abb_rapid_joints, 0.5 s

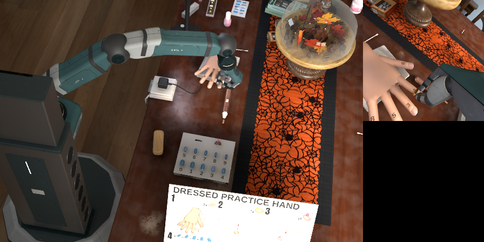R joints 72 47 54 70 23, 281 -603 75, 9 47 -88, -4 -88 -47, 0, tips 15 36 124, 16 58 125, 6 43 74. Torso joints 411. Base. Camera -1002 -633 1615, 58 8 -81, 17 -99 2
MoveAbsJ [72.3,46.9,53.7,70.1,22.7], vmax, fine, tool0;
g_MoveTo 0.1;
Set_thumb [14.8,35.7,124.3];
Set_index [15.7,58.3,125.4];
Set_middle [6.2,43.4,74.4];
Set_torso [410.7];
Set_base [0.0,0.0,0.0];

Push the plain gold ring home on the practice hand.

MoveAbsJ [70.5,48.8,50.3,71.6,24.9], vmax, fine, tool0;
g_MoveTo 0.0;
Set_thumb [14.7,35.8,124.3];
Set_index [15.2,57.5,125.5];
Set_middle [6.2,43.3,74.4];
Set_base [0.1,0.0,0.0];
